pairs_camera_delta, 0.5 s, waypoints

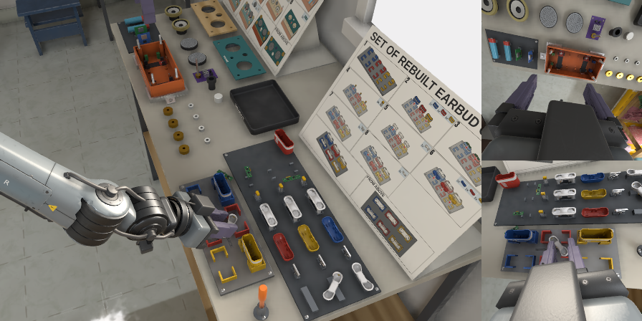R -32 123 881, 60 19 78, 52 64 -56, 25. L -241 -382 1141, 0 66 75, 36 70 -61, 94. Base. Camera 1552, 0 -66 -75

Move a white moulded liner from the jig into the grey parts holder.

R: position x=+1 y=+12 z=+14 rotation rx=+0.0 ry=+0.4 rz=-0.4 | L: position x=+0 y=+0 z=+0
